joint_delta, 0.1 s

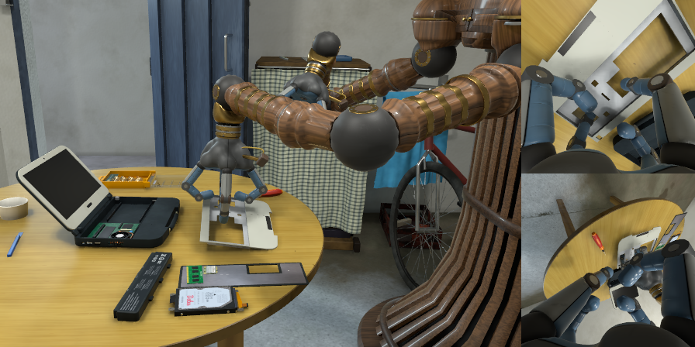R joints 54 61 -70 145 66 -95 35, 530 -84 170, 39 42 -82, 60 56 57, 15, tips 0 0 179, 34 0 132, 0 34 132, -34 0 132. L joints 34 79 -87 98 73 -97 -24, 710 126 27, 7 9 -99, -6 99 9, 64, tips 0 44 179, 35 0 132, 2 -39 183, -35 0 132. Torso joints 147. Camera 684 1202 463, -6 -95 -30, -100 5 2

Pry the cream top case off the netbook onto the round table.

R500500500500500500500501t500500500i500500500m500500500r500500500 L499500499499499500500510t500499499i500500500m497489503r500500500
